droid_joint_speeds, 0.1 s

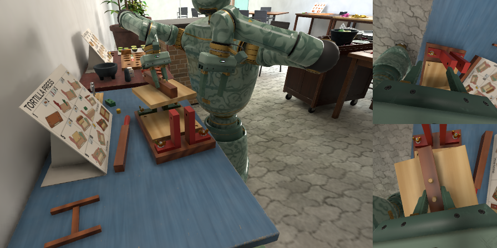R joints 129 20 -101 106 -88 68 -17, 473 43 181, 7 40 -91, 98 -17 0, 30. L joints 122 69 -82 122 143 -121 -13, 458 298 212, 18 -6 -98, 93 -32 20, 60. Torso joints 202. Base. Camera 952 734 483, -57 -65 -51, -74 67 -3

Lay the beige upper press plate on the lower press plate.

[-0.02, -0.72, -0.07, -0.71, -0.14, 0.05, 0.51, 0.82, 0.00, -0.01, 0.00, 0.00, 0.00, 0.00, 0.00, 0.46, 0.000, 0.000, 0.000, 0.00]
